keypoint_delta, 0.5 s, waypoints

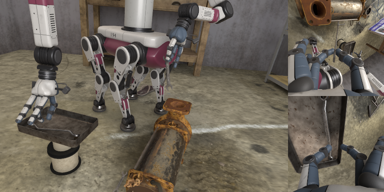R -349 392 606, -5 96 -29, -18 -30 -94, 22, tips 0 -21 145, 23 102 129, 0 19 146, -23 100 131. L 125 185 836, -33 87 -37, -34 -47 -81, 0, tips 0 6 143, 23 -78 145, 0 -10 146, -23 -77 145. Camera 660, 3 41 91, 100 -7 0

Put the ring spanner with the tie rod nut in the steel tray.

R517487468516499575507523564t500499500i500499500m500501500r500502498 L500500500500499500500499500t500474483i500499500m500544465r500499500
